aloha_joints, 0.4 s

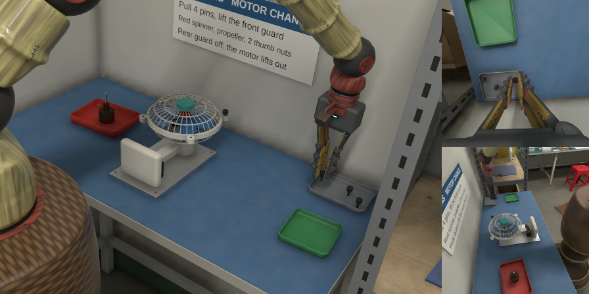R joints 17 41 26 64 2 49 -28, 714 -205 875, 0 2 -100, -17 98 2, 11. Torso joints 248. Base. Camera -216 -705 1565, 63 56 -54, 70 -71 9
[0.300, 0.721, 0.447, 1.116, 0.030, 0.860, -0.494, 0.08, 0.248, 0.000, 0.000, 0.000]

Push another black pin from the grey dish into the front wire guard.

[0.200, 0.506, 0.518, 1.324, 0.030, 0.797, -0.314, 0.00, 0.248, 0.000, 0.000, 0.000]
